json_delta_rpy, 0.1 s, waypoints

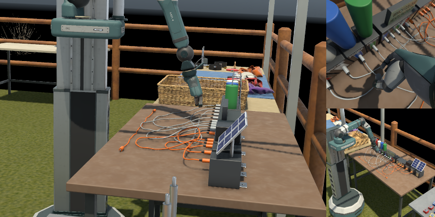R 131 563 86, -56 21 -80, 83 16 -54, 11, tips 18 29 107, 17 65 108, 6 44 74. Base. Camera 2230 357 498, -98 2 -21, 1 100 4

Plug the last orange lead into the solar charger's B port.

{"arm": {"position": {"x": 3.3, "y": -30.1, "z": 2.0}, "rotation": {"roll": 1.5, "pitch": -5.3, "yaw": 13.3}, "thumb": {"thumb_x": 0.1, "thumb_y": 0.1, "thumb_z": 0.0}, "index": {"index_x": -0.2, "index_y": 0.0, "index_z": -0.1}, "middle": {"middle_x": 0.0, "middle_y": 0.3, "middle_z": -0.8}}, "base": {"forward": 0.2, "left": 0.0, "turn_left": 0.0}}
